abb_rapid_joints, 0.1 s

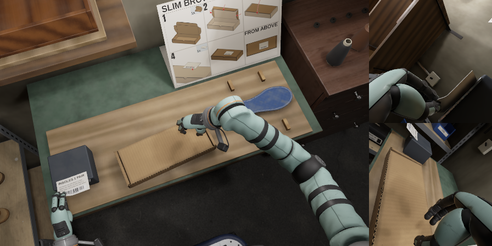R joints 54 23 -24 94 83 -103 25, 540 -46 108, 2 0 -100, 58 81 1, 29, tips 13 19 104, 18 60 105, 3 60 105. L joints -8 38 4 119 -26 -14 71, 490 366 107, 86 -2 -50, -50 1 -87, 0, tips 13 -36 104, 19 -42 104, 5 -44 105. Torso joints 256. Base. Camera 244 88 993, 35 -13 -93, -36 -93 0
T_ROB_R: MoveAbsJ [54.0,23.4,-24.2,94.4,83.1,-102.6,25.5], vmax, fine, tool0;
T_ROB_R: g_MoveTo 29.1;
T_ROB_R: Set_thumb [12.6,18.5,104.3];
T_ROB_R: Set_index [17.9,60.1,105.1];
T_ROB_R: Set_middle [3.5,60.3,104.9];
T_ROB_L: MoveAbsJ [-7.7,38.3,4.0,119.2,-26.3,-14.2,70.8], vmax, fine, tool0;
T_ROB_L: g_MoveTo 0.0;
T_ROB_L: Set_thumb [13.0,-35.7,103.7];
T_ROB_L: Set_index [18.5,-42.4,104.3];
T_ROB_L: Set_middle [5.1,-43.6,104.7];
Set_torso [256.1];
Set_base [0.0,0.0,0.0];

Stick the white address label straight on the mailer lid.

T_ROB_R: MoveAbsJ [53.9,23.4,-24.2,94.3,83.0,-102.5,25.3], vmax, fine, tool0;
T_ROB_R: g_MoveTo 29.3;
T_ROB_R: Set_thumb [12.9,18.7,104.1];
T_ROB_R: Set_index [17.9,60.3,105.2];
T_ROB_R: Set_middle [3.5,60.9,105.0];
T_ROB_L: MoveAbsJ [-7.5,39.3,2.9,123.0,-24.1,-21.5,72.2], vmax, fine, tool0;
T_ROB_L: Set_thumb [16.3,-59.8,90.6];
T_ROB_L: Set_index [16.8,-28.8,97.1];
T_ROB_L: Set_middle [4.1,-34.9,99.7];
Set_base [0.1,-0.1,0.0];
